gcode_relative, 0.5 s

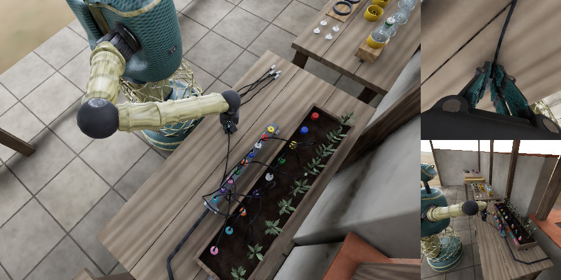R 636 -148 21, 0 0 -100, -85 -53 0, 11. Camera 931 -605 1100, -28 30 -91, 81 59 -5

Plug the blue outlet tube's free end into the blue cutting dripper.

G91 G1 X7.8 Y11.6 Z55.6 A-0.5 B-0.3 C2.8 S0.2
